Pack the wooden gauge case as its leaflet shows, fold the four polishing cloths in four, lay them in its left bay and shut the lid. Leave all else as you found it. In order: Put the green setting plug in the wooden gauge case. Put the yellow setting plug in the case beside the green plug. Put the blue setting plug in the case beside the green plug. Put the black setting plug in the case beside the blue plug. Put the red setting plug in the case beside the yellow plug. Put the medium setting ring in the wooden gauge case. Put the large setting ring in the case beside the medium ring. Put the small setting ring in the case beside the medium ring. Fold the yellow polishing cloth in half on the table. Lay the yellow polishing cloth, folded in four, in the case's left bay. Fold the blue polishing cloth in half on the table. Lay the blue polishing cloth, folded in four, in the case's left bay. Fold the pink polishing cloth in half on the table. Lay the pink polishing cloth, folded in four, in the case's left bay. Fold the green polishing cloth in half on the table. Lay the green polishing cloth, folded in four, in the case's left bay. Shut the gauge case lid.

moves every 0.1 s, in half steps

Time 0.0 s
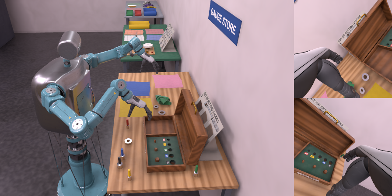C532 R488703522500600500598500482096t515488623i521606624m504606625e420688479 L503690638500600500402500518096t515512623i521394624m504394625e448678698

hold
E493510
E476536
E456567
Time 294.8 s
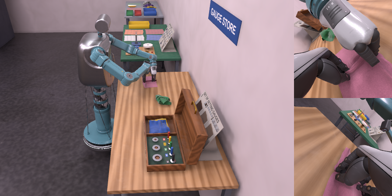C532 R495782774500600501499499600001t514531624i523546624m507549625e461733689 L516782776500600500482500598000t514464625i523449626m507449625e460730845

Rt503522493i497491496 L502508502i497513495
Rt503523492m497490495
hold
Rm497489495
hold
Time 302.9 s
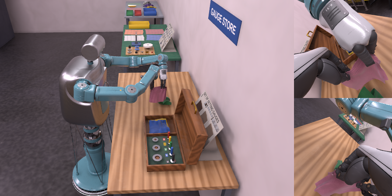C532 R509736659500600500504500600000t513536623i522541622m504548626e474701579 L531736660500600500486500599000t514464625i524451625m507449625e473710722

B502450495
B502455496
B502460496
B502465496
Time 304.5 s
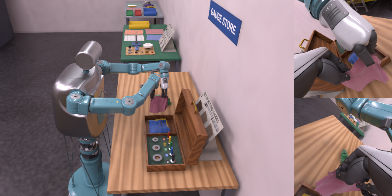C532 R509736628500600500506500600000t513536623i522541622m504548626e472701545 L531736629500600500488500599000t514464625i524451625m507449625e474710689

hold
hold
hold
hold
hold
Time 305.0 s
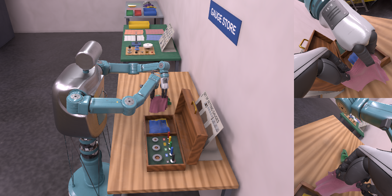C532 R509736628500600500506500600000t513536623i522541622m504548626e472701545 L530736629500600500488500599000t514464625i524451625m507449625e474710689

hold
hold
R500512500e502496498 L500512500
R502526500e502496496 L502526500
R504540498e502500494 L504540498
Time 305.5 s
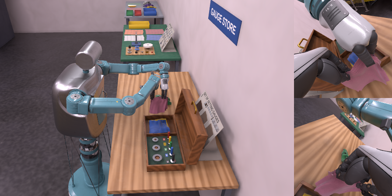C532 R509739628500600500506500600000t513536623i522541622m504548626e472700545 L531739629500600500488500599000t514464625i524451625m507449625e473711689

R504546494e499506486 L504546494
R503542482e500508476 L503544484
R502536470e499512466 L504536472
R503528458e499516458 L503530458
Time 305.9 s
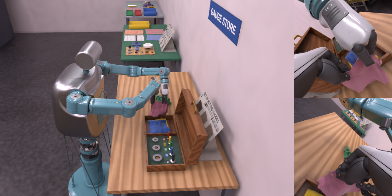C532 R510748624500600500506500600000t513536623i522541622m504548626e472702540 L531747625500600500488500599000t514464625i524451625m507449625e473715686

R500524452e498516454 L502526452
R500524450e496518452 L502524450
R502526450e496514454 L502524450
R502526452 L502526452500502500500
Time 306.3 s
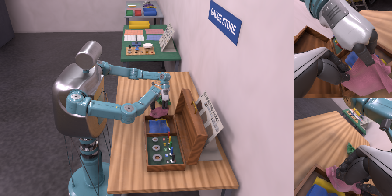C532 R510753614500600500506500600000t513536623i522541622m504548626e472705531 L532753615500600500488500599000t514464625i524451625m507449625e475717680

R502526452 L504526452
R502528452 L504526452500500500500
R502528452 L502528452
R502528452 L502528452
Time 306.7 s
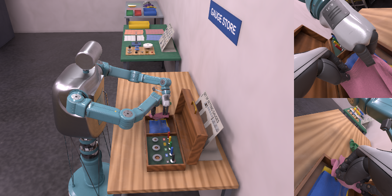C532 R511759604500600500506500600000t513536623i522541622m504548626e470709522 L532759605500600500489500599000t514464625i524451625m507449625e477719671

R502526452 L502528452
R502528452 L502528452
R502528450 L502528452
R502526450 L502528452
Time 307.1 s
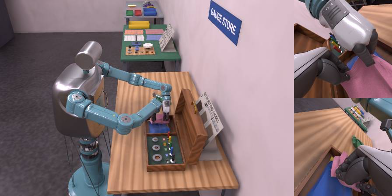C532 R511765593500600500506500600000t513536623i522541622m504548626e467713515 L532765594500600500489500599000t514464625i524451625m507449625e478720662

R502526452e485508467 L502526450
R502526452e485506469 L502526450
R502526452e486508471 L502524454
R501520464 L501518464
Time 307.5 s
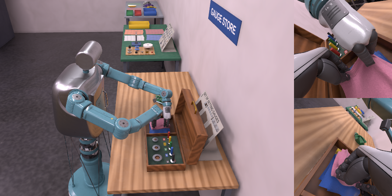C532 R511769584500600500506500600000t513536623i522541622m504548626e464715508 L533769585500600500489500599000t514464625i524451625m507449625e478721652

R500510478 L502510476
R501504490 L501504490
hold
hold
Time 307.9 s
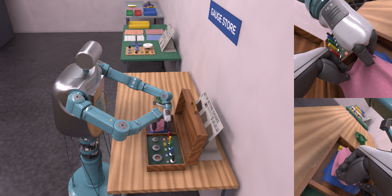C532 R512772580500600500506500600000t513536623i522541622m504548626e463715507 L533771581500600500489500599000t514464625i524451625m507449625e477720648

hold
Rt504518494 Lt503476491
Rt503513496i500502500m501494495 Lt502482493i498506497m499504497
Rt502502499i503512503m502506498 Lt501496497i500494500m499494499
Rt502494501i502517503m502512499 Lt501506499i500486501m499487500
Rt501491501i502521502m501515499 Lt501509500i499485500m500487501
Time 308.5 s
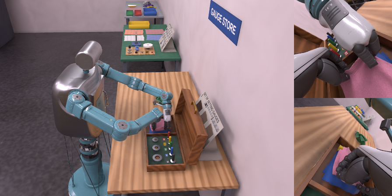C532 R512772580500600500506500600000t514537623i523547624m506552625e463715507 L533771581500600500489500599001t514463624i525447626m506446624e477720649

Rt500490502i501516501m501513501 Lt501511501i499488499m500489501
Rt500495501m500507501 Lt500505501i499495499m500496501
Ri500503500
hold
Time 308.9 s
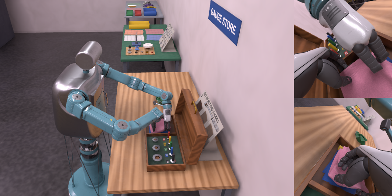C532 R512771580500600500506500600023t515528625i524565625m506566626e463715507 L533771581500600500489500599022t515472625i523434625m506434625e477720649

hold
hold
R500488498 L500486498
R500476496 L500470496
R500466496502500500500 L500456498
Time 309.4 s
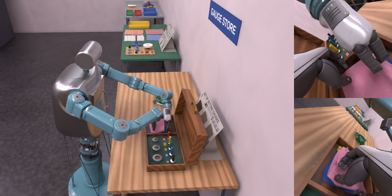C532 R512769580500600500506500600023t515528625i524565625m506566626e463714506 L533769580500600500489500599022t515472625i523435625m506434625e478719649

R500462494t500498500i500502501m500502500 L500450504500498500500t500503500i500497501m500498500
R498462494500504500500t500493500i500508501m500507500 L499452518500492500500t500508500i500492501m500492500
R496466496500510500500t500492500i500509500m500508500 L495462535500484500500t500509500i500492500m500491500
R492468499500516500500 L490472547498480500500e498504572
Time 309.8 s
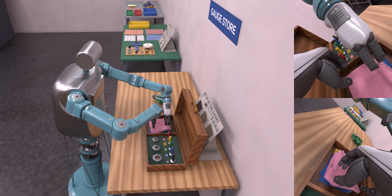C532 R511762579500600500508500600030t515524625i524569626m506570626e463711503 L533760583500600500485500599031t515476625i523430626m506430625e479718655

R490470497500524500500 L488478555498478500500t500503500m500497500
R486472495500528500500 L489480561500476502500
R486472495500528500500 L489482561500476502500
R486474497500526500500e490476475 L489480561500476500500
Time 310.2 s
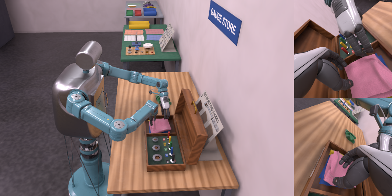C532 R509755578501600500528500596040t515520625i524574625m506574626e461707497 L530755596500600500466500594040t515481625i523426625m506425626e477719671

R486478497500528502500 L489480561500476500500
R486478497500528502500 L489480561500476502500
R486480497500528500500 L489480559500478502500
R486478497500528500500 L489482559500478500500
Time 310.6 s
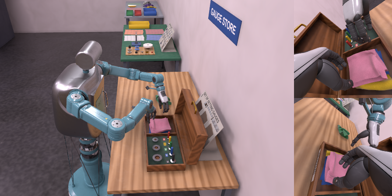C532 R506751577500600500544500590040t515520625i524574625m506574626e459703494 L528751607500600499452500588040t515481625i523426625m506425626e473719684

R486478497500528500500 L489482561500476500500
R486478497500528500500 L489480561500476500500
R486480499502526500500 L488480557500478502500
R490486499500520502500 L491486543502484502500
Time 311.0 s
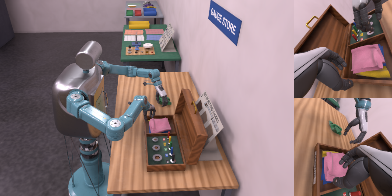C532 R503746577501600501563499578040t515520625i524574625m506574626e458701491 L526746621500600499437501577040t515481625i523426625m506425626e467717695

R494492498500512502500 L496492528502488500500
R498496498500506500500 L499496514500494500500
hold
hold
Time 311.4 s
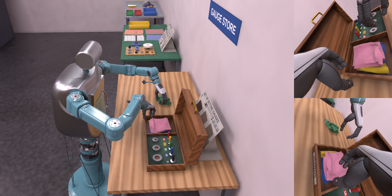C532 R502745577500600501568499574040t515520625i524574625m506574626e458701491 L525745625500600500433500574040t515481625i523426625m506425626e466717697

hold
B500503501
B499510502
B499519504
B498530506
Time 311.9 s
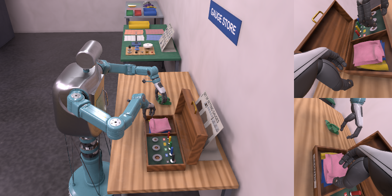C532 R502745579500600501567499574040t515520625i524574625m506574626e458701496 L525745628500600500432500574040t515481625i523426625m506425626e465717702

B497540508
B496547509
B496554511
B496559512
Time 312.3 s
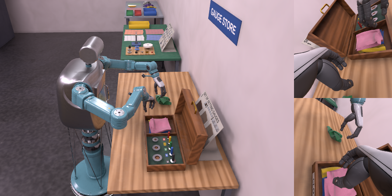C532 R502745605500600501565499576040t515520625i524574625m506574626e461701518 L524745654500600500430500572040t515481625i523426625m506425626e462717724

B495563513
B495565513
B495566513
B495565513
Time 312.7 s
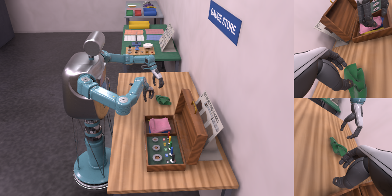C532 R502745638500600501562499579040t515520625i524574625m506574626e465701550 L522745689500600500427500569040t515481625i523426625m506425626e457717756

B495563513
B495558512
B496552511
B497545509
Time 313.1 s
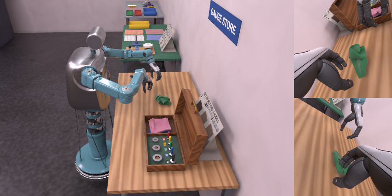C532 R501745666500600500559500581040t515520625i524574625m506574626e466701579 L518745717500600499425500566040t515481625i523426625m506425626e451717785

B498537507
B498528506
B498518504
B499508502
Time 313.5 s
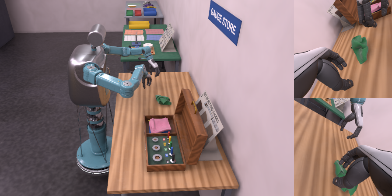C532 R499745685500600500557500582040t515520625i524574625m506574626e467701594 L516745736500600499424500565040t515481625i523426625m506425626e448717799

hold
hold
hold
hold
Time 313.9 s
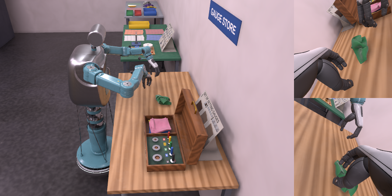C532 R499745684500600501557499582040t515520625i524574625m506574626e467701594 L516745735500600500424500565040t515481625i523426625m506425626e448717799

R510506493504498498500t500502500i500498500m500498500 L502504494500496500500t500497500i500501500m500502500
R521512481508494494500 L505508484500492500500t500496499
R532520470514492493500 L509514476500488500500t501491499i500503500m500504499
R540524464518490491500 L511516473500484500500t500498500i501500500m500501500
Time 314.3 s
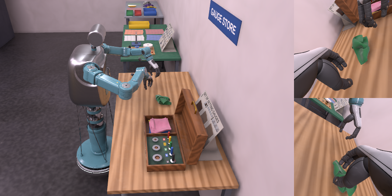C532 R503747681503600506554493584036t515521625i524573625m506572626e464703590 L517746733500600500420500561034t515477624i523427625m506427625e449718797

R544526462520488491500 L511518473500482500500t500494499i500502500m500503499
R544526462520488491500 L512518471500482500500t500503500i500501500m500500501
R544528462518488491500 L512518471500482500500t500503500i500501500
R544528462518490491500 L512520471500482500500m500499500
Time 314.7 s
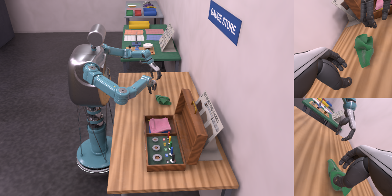C532 R512753674508597521546478586036t515522625i524573625m506572626e458708584 L519750727500600500413500550032t515476624i524429625m506429626e452720792

R546526462521490489500 L512520471500484500500
R546526462521488489500 L510518470500484500500
R544528460519488489500 L510518470500482498500
R544528462519488489500 L512518471502482498500
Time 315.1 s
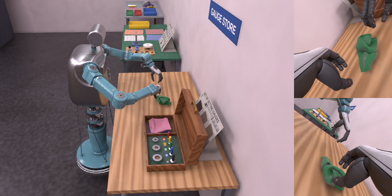C532 R522758666513593536537462585036t515522625i524573625m506572626e454716583 L522754721500600499408500538034t515478624i524429625m506428625e455723786

R542530466519488489500 L512518471502482500500
R542530468519488489500 L512518471500482500500
R537534480515490491500 L512520471500484500500
R530538494510494495500 L512518471500484500500
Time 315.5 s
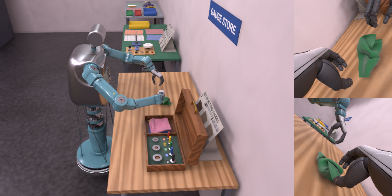C532 R531764660515586549527449582036t515522625i524573625m506572626e455726590 L524758715500600500403500526034t515478624i524429625m506428625e457725778

R521546511 L512518471500482500500
R513548523 L509518472500484500500
R507538522 L507514478500488500500
R505524514 L505508486500492498500
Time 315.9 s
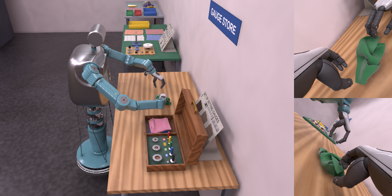C532 R534773664516585551526447581036t515522625i524573625m506572626e457731599 L526762709499600500401499515034t515478624i524429625m506428625e459727771

R502512506 L502502492500496498500
R500504502
hold
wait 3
R502500498
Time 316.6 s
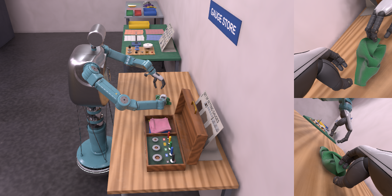C532 R534775665516585550526447581036t515522625i524573625m506572626e458731600 L526762708500600500401500513034t515478624i524429625m506428625e460727770

hold
hold
hold
R500498502504500498500
R500498504506500496500
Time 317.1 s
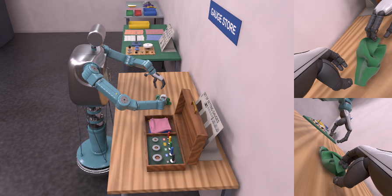C532 R535775664516585550526447581036t515522625i524573625m506572626e458732600 L526762708500600500401500513034t515478624i524429625m506428625e460727770

R500500504510500497500
R502502506514500497500
R502502508514500495500
R501500510514500495500
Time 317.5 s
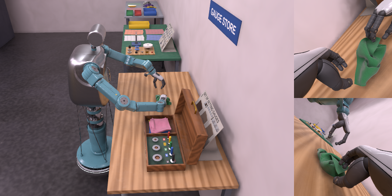C532 R535774666519579558524439575036t515522625i524573625m506572626e457734603 L526762708500600500401500513034t515478624i524429625m506428625e460727770

R503500510
R505498512
R505496512
R503498512500498500500
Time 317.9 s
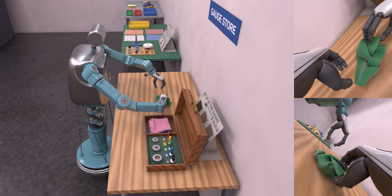C532 R536774669520577561523436573036t515522625i524573625m506572626e458735606 L526762708500600500401500513034t515478624i524429625m506428625e460727770

R501498510
R502500508500500500500
hold
hold
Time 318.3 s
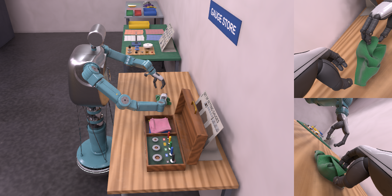C532 R536774670520577561523436573036t515522625i524573625m506572626e458735607 L526762708500600500401500513034t515478624i524429625m506428625e460727770

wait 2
Rt500503500i500497500m500497500
Rt500506500i500495500m500494500
hold
Rt500505500i500495500m500494500
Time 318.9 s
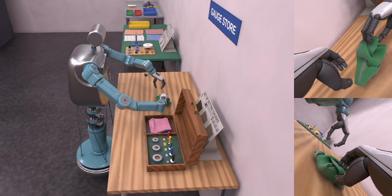C532 R536774670520577561523436573026t515527625i524568625m506567626e458735607 L526762708500600500401500513034t515478624i524429625m506428625e460727770

Rt500505500i500495500m500494500
Rt500505500i500495500m500494500
Rt500505500i500495500m500494500
Rt500505500i500495500m500494500
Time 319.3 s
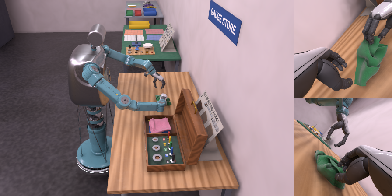C532 R536774670520577561523436573014t516532625i524562625m506560626e458735607 L526762708500600500401500513034t515478624i524429625m506428625e460727770

Rt500505500i500495500m500494500
Rt500505500i500495500m500494500
Rt500506500i500495500m500494500
Rt499506500i500494500m500494500
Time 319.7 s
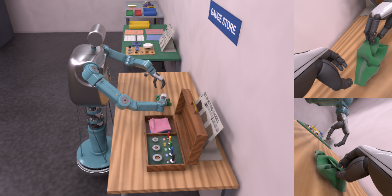C532 R536774670520577561523436573003t516537625i524557626m506554626e458735607 L526762708500600500401500513034t515478624i524429625m506428625e460727770

Rt499506500i499494500m500494500
Rt500507499i499494499m500494499
Rt500507499i500494499
Rt500506499m500497498
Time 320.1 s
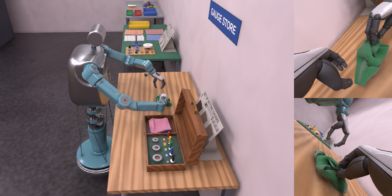C532 R536774670520577561523436573000t515539626i525551626m507551627e458735607 L526762708500600500401500513034t515478624i524429625m506428625e460727770

Rt501512496i499495498m499493496
Rt502520493i497492497m498488494
Rt502526489i496489495m498486492
hold
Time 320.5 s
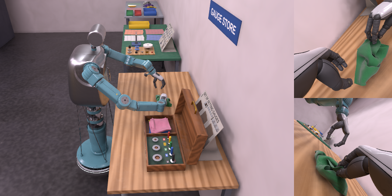C532 R536774670520577561523436573000t515542625i525551626m505549626e458735607 L526762708500600500401500513034t515478624i524429625m506428625e460727770

hold
L500510500t500499500m500501500
Rt502523490 L502522500t500497500i500501500
Ri495490496 L502534498t500499500
